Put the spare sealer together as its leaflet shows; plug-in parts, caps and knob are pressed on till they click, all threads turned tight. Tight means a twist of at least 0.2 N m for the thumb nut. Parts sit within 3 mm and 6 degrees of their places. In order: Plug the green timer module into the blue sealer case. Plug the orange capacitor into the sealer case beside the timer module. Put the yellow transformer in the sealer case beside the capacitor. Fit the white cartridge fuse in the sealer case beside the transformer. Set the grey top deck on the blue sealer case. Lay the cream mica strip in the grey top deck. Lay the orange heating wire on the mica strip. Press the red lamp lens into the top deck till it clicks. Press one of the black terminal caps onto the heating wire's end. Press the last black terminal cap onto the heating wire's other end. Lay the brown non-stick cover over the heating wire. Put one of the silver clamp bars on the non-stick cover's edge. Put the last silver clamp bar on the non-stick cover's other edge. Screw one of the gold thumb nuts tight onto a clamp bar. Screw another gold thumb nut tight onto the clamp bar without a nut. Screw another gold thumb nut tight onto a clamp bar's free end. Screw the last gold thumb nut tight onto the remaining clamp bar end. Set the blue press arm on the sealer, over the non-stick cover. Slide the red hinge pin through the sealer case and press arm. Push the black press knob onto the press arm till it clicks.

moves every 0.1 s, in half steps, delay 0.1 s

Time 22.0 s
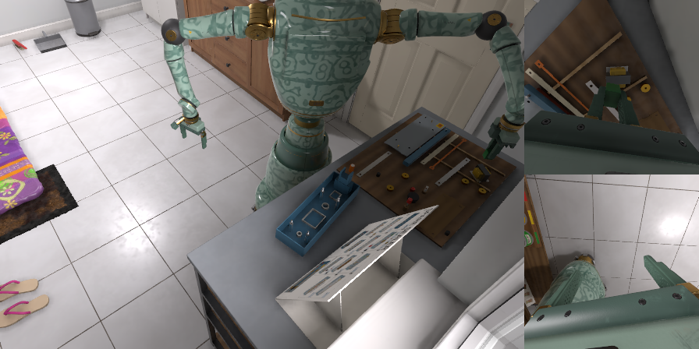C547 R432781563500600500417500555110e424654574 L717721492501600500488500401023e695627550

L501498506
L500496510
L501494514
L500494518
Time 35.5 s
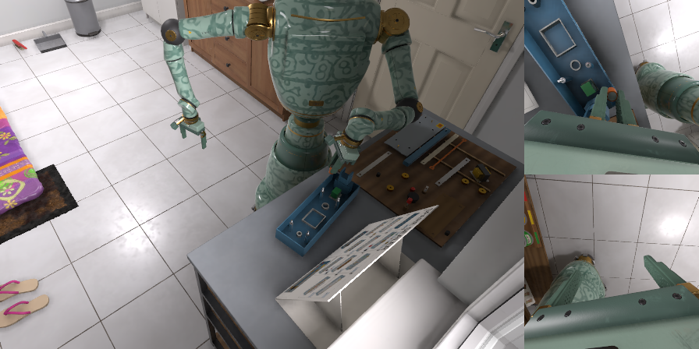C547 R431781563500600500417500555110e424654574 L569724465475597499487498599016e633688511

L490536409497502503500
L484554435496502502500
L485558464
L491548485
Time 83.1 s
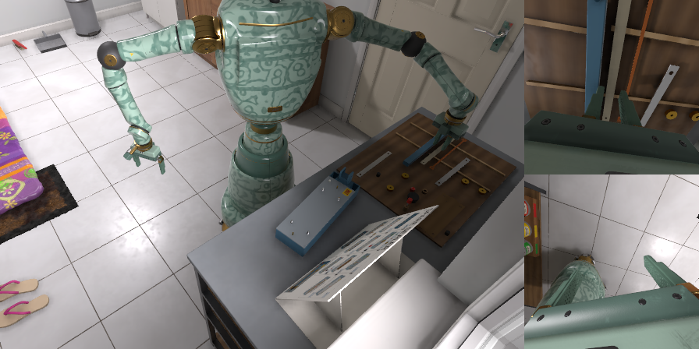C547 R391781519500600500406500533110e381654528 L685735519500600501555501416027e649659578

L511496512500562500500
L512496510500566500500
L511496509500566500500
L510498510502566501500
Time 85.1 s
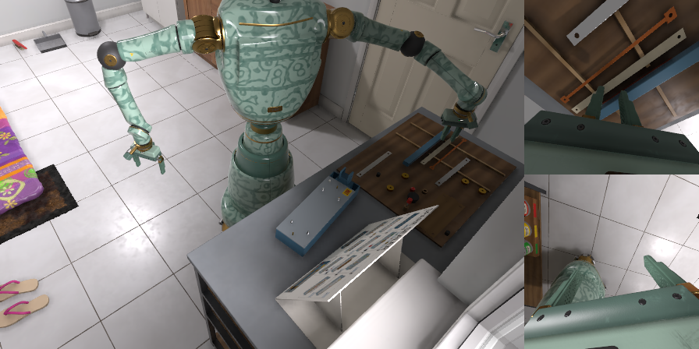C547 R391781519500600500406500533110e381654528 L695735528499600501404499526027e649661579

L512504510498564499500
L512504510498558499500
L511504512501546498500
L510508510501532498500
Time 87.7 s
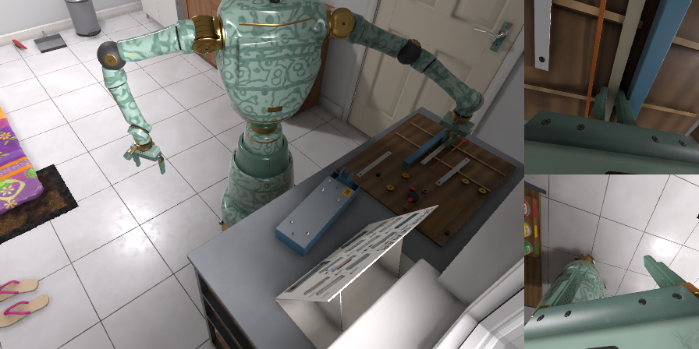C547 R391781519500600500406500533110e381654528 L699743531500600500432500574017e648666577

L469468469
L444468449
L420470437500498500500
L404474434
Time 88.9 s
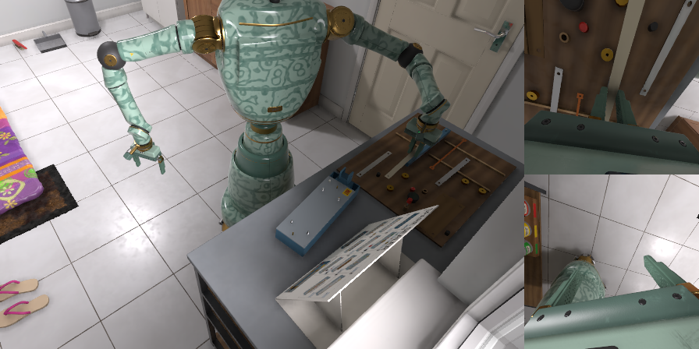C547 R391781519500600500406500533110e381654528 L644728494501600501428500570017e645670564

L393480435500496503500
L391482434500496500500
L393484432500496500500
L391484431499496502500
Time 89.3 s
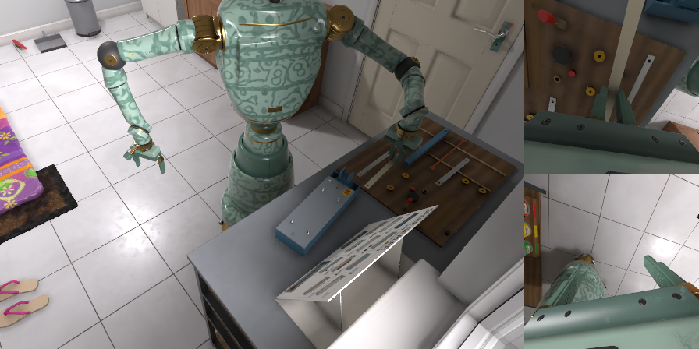C547 R391781519500600500406500533110e381654528 L621724480500600501426499568017e638674546

L389484430499496502500
L391484431499496502500
L393484432499496502500
L391484434
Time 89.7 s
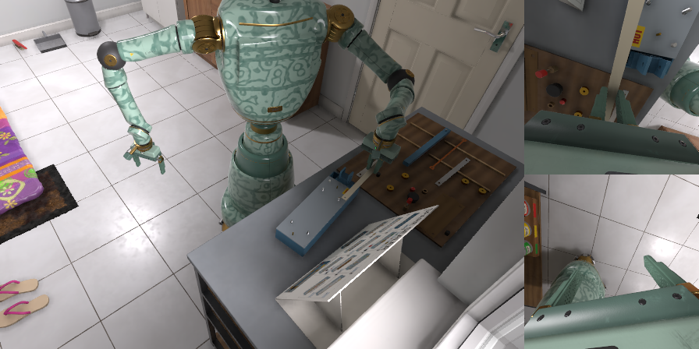C547 R391781519500600500406500533110e381654528 L598721465500600502424499565017e625674527

L394486434498498499500e415496424
L393494432498498499500
L396504435499498502500
L411522445
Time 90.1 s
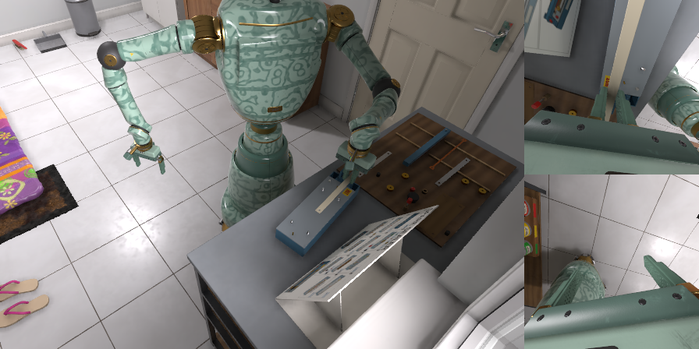C547 R391781519500600500406500533110e381654528 L574719450500600502423499564017e605672511

L429538460
L455544476497500500500
L476542488
L493528496
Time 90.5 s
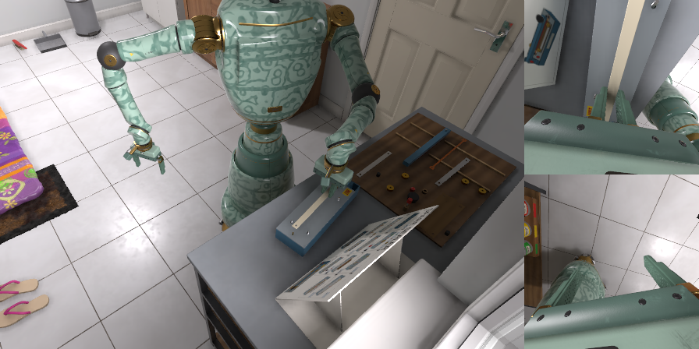C547 R391781519500600500406500533110e381654528 L561727442500600502423499563017e591673506

L500514500
hold
hold
hold
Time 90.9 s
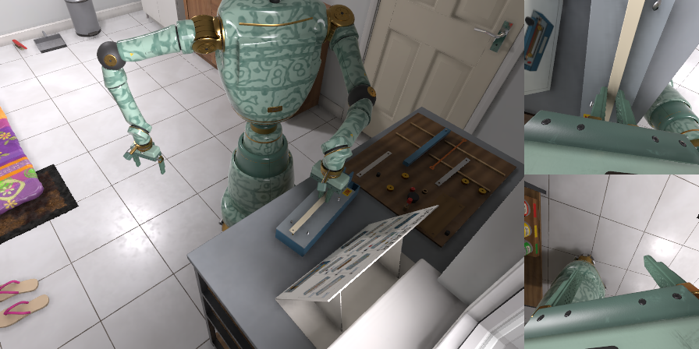C547 R391781519500600500406500533110e381654528 L560729442500600501423499564017e591674507

hold
hold
hold
L502500501
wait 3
L499504502
L499508502498498499500
L500510500
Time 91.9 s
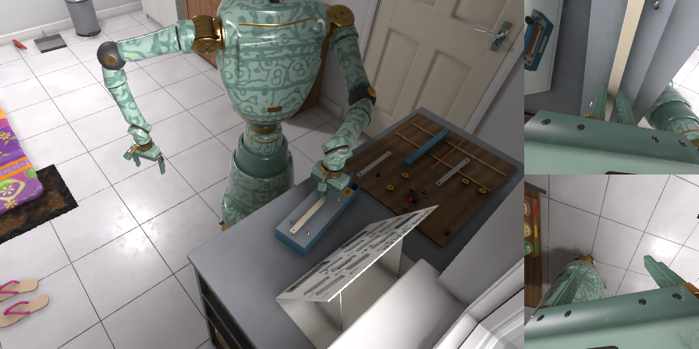C547 R391781519500600500406500533110e381654528 L561730442500600501423499563017e591675507

L502508501500500500500
L502510501
L500510500
L499514502
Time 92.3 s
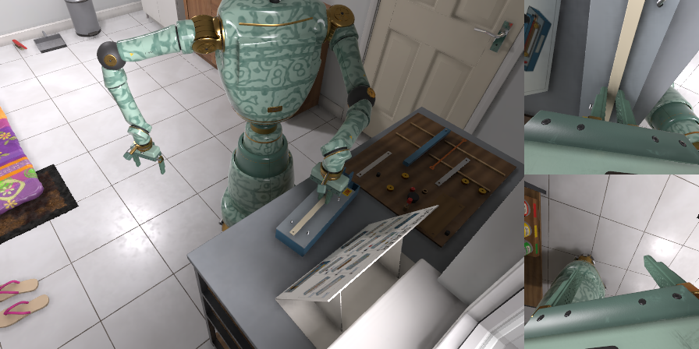C547 R391781519500600500406500533110e381654528 L561733442500600501422500563017e590675507

L499516502
L499512502
L500504500
hold
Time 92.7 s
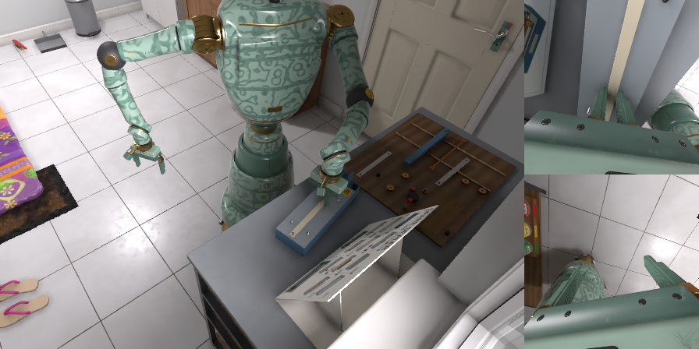C547 R391781519500600500406500533110e381654528 L560735442500600501422500563017e589676507

hold
L502500501500500500510
hold
hold
hold
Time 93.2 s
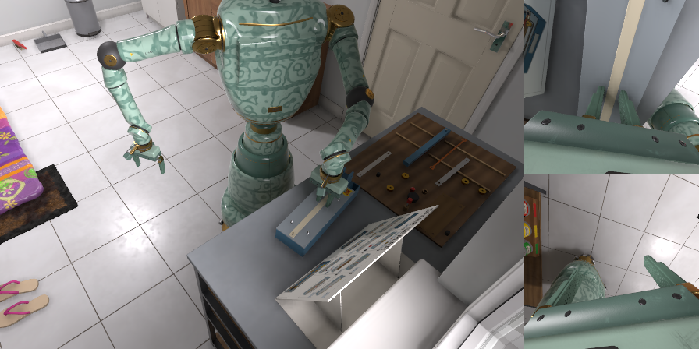C547 R391781519500600500406500533110e381654528 L561735442500600501422499563027e590676507

L500494500
L500486500
L507470504
L523452513
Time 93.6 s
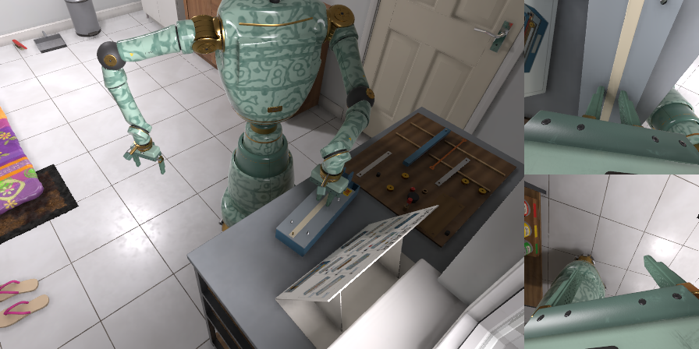C547 R391781519500600500406500533110e381654528 L561732442500600501422500563027e591675507

L550446528500486500500
L581452543500466500500
L600466551500450500500
L606476556502440501500
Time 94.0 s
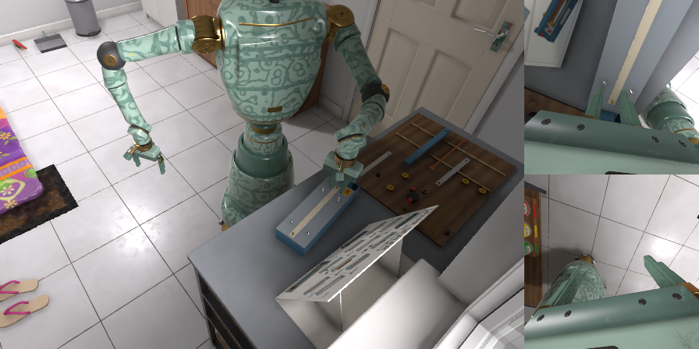C547 R391781519500600500406500533110e381654528 L576722450501600500411501545027e609674514

L604486557502434501500
L596492553503434500500
L590496548503434500500
L582498545502434501500
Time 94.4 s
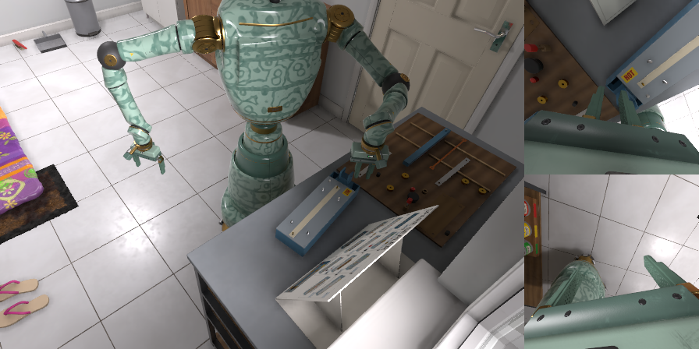C547 R391781519500600500406500533110e381654528 L597720461501600500400501498027e626671527

L579500542502436501500
L579500542502436501500
L577502542500436500488
L573504540500436500500
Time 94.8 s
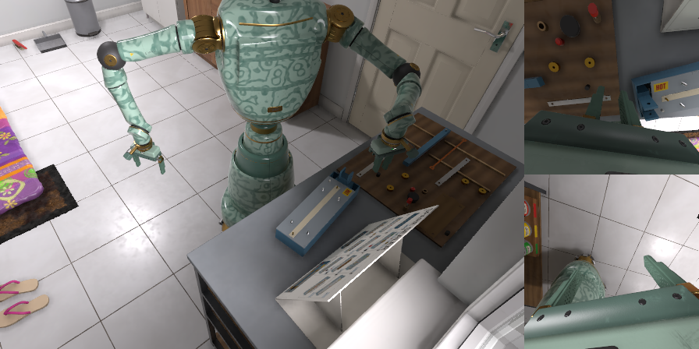C547 R391781519500600500406500533110e381654528 L614720470500600501413500451016e637668538

L573504540500434500500
L575504541500434500500e526492550
L576506539500434500500
L575508541500434500500
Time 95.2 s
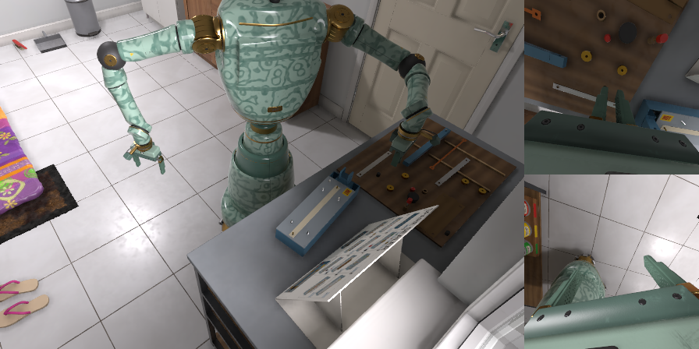C547 R391781519500600500406500533110e381654528 L630721479500600501447500415015e643666550

L573508540500436500500
L575508541500438500500
L577510542500438500500
L581512543500434500500
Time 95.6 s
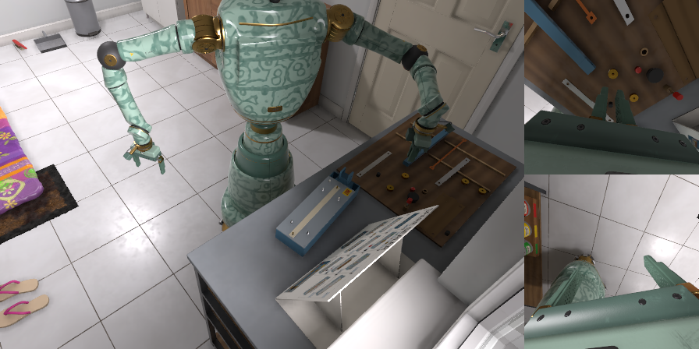C547 R391781519500600500406500533110e381654528 L646723488500600501493501400015e647662560

L585512544500434500500
L588514547500436500500
L593518551500436500500
L605524555500436500500
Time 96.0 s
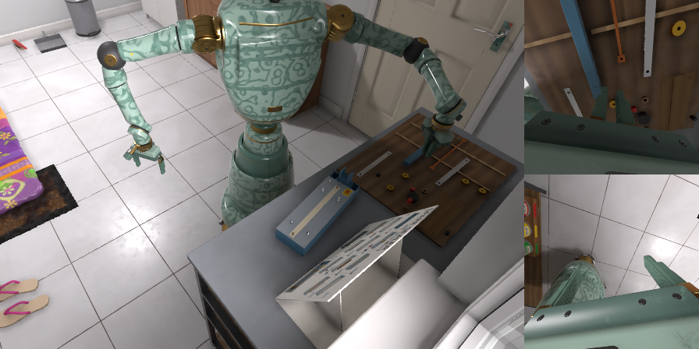C547 R391781519500600500406500533110e381654528 L666727498499600501542501409015e649660567

L608530558500446500500
L602534555498462499500
L584536546500478497500
L556534530
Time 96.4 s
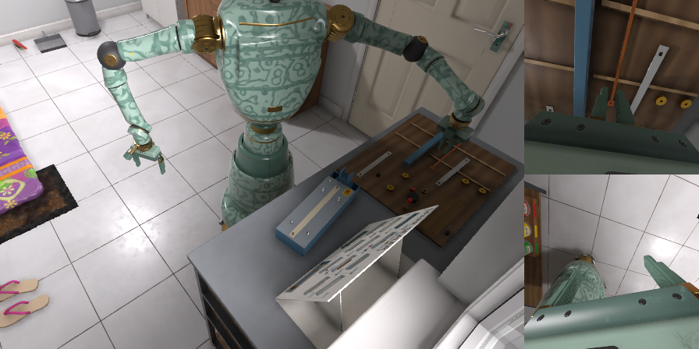C547 R391781519500600500406500533110e381654528 L687734510499600501568501426015e649661568

L527526514
L509512505
hold
hold
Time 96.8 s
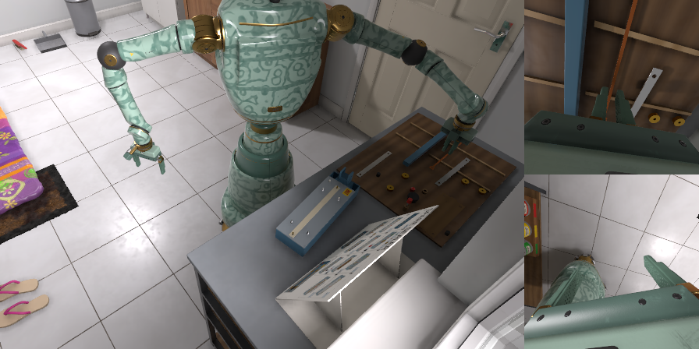C547 R391781519500600500406500533110e381654528 L691737512500600501568501426015e648663567

L500500500
L501508498
L500520497
L500528497
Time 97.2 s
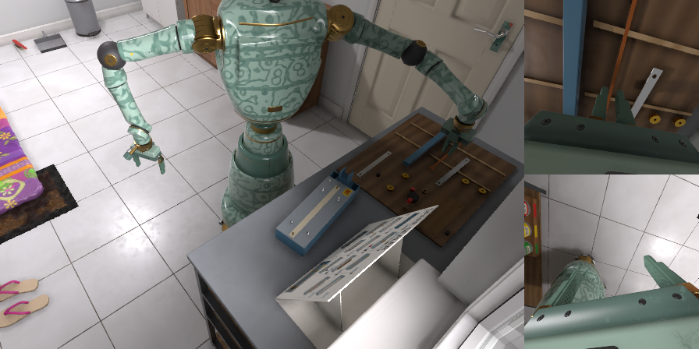C547 R391781519500600500406500533110e381654528 L691739512500600501567500426015e647664565

L500528500
L500522500
L500514500
L500508500
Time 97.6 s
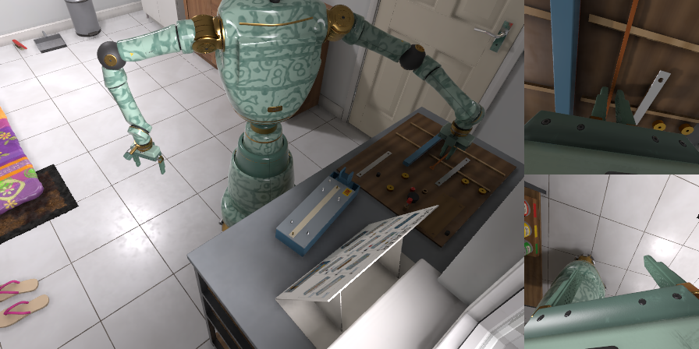C547 R391781519500600500406500533110e381654528 L691744512500600501567501426015e646666563

hold
hold
L500498500499500502485
hold
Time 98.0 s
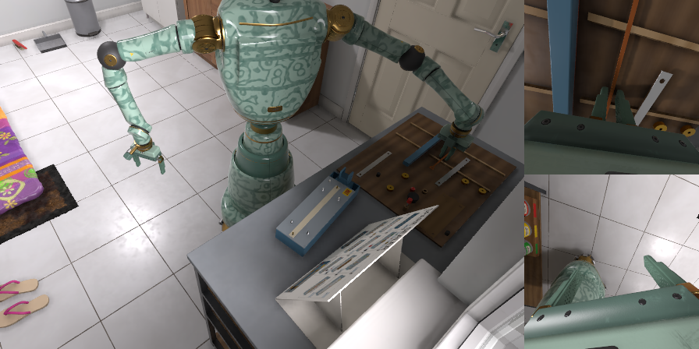C547 R391781519500600500406500533110e381654528 L691745512500600501567501426004e646666563

L498500499500500500500
hold
hold
hold
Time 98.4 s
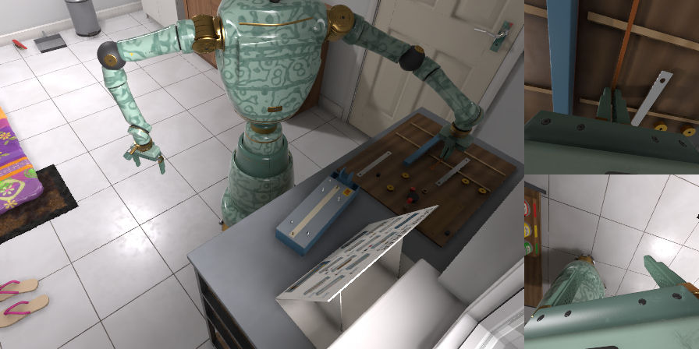C547 R391781519500600500406500533110e381654528 L691745511500600501567501426005e646667563

L502488501
L497476500
L481472492
L460474483500502500500
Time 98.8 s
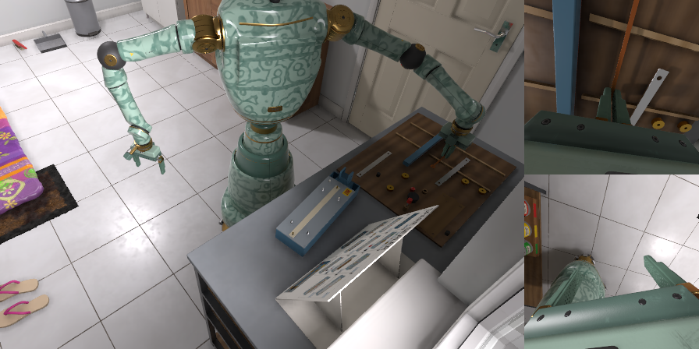C547 R391781519500600500406500533110e381654528 L689741511500600500567500426005e647664565

L435474469500516500500
L412474459500532500500
L397474452502546501500
L396474450502556501500
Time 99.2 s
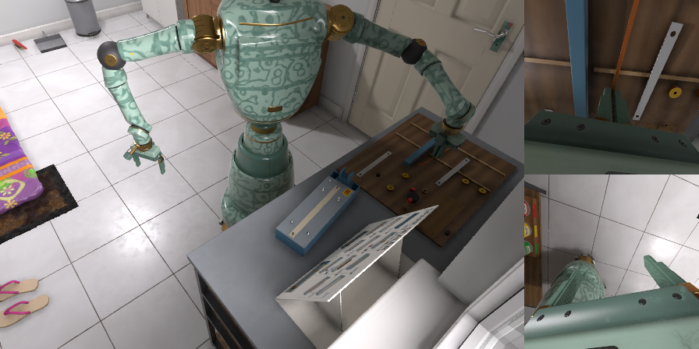C547 R391781519500600500406500533110e381654528 L672735502501600501550500413005e648662568

L402476453502562501500
L406478457500566503500
L414480460500564503500
L418480461500562500500
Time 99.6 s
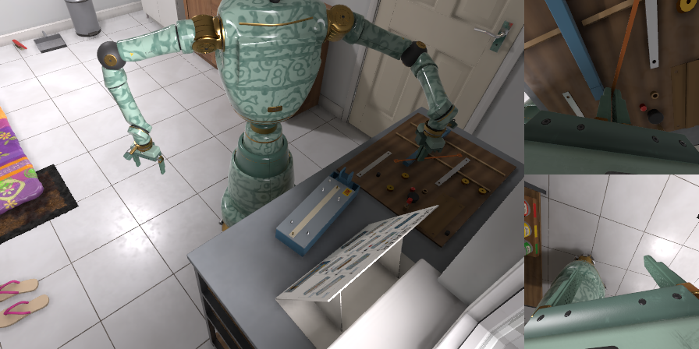C547 R391781519500600500406500533110e381654528 L652731493500600501505501400005e647664563

L420480462500564500500
L423482465500564500500
L426484465500564500500
L427484466500564500500
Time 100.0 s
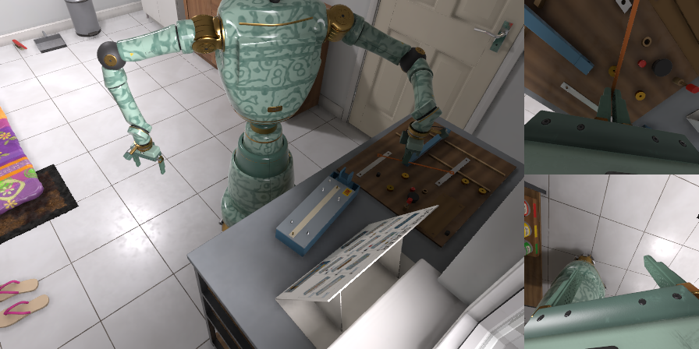C547 R391781519500600500406500533110e381654528 L635727484501600501458501409005e645666555

L430484468502562501500
L433484468502560501500
L431486467500560500500
L428488464500562500500
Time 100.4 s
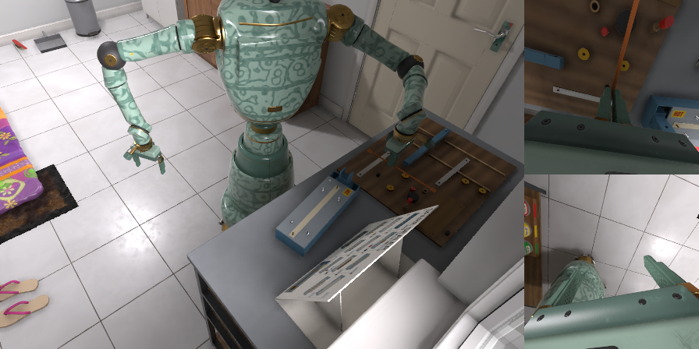C547 R391781519500600500406500533110e381654528 L620724477500600501422501438005e640669546

L427488463500564500500
L430486463500562500500
L430488463500560500500
L427488460500560500500
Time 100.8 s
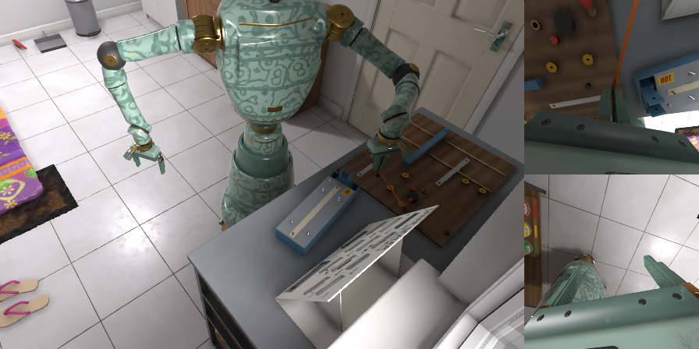C547 R391781519500600500406500533110e381654528 L604721469500600501402501481005e633671534

L422488456500562500500
L416488451500564500500
L411490448500564500500
L408492442497562500500
